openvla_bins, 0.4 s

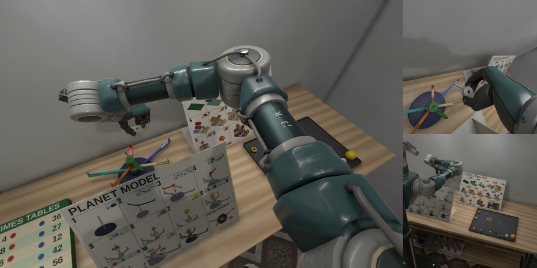R -206 -19 614, 1 64 77, 38 -71 59, 22, tips 15 28 124, 24 64 126, 6 66 125, -10 43 56, -22 42 51. Base. Head -24 50. Camera 702, 0 -64 -77

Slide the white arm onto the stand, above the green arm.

95 156 131 127 123 123 21 128 128 128 128 128 128 128 128 128 128 128 128 128 128 128 128 128 128 128 128
